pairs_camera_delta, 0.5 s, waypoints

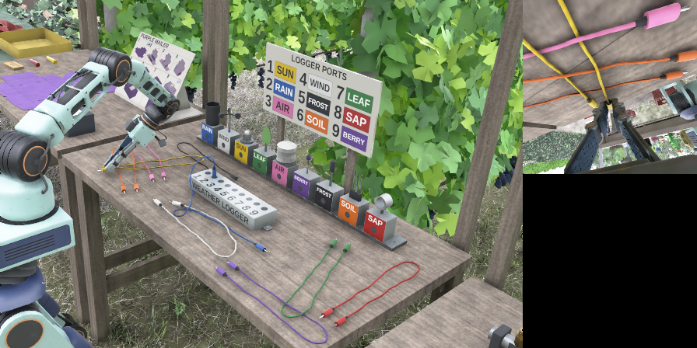R -498 -31 1962, -67 73 10, 36 45 -82, 12. Base. Camera 922, 5 -89 -45

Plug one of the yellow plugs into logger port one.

position x=+63 y=-64 z=-44 rotation rx=+18.9 ry=+8.9 rz=-13.0 grip=-12
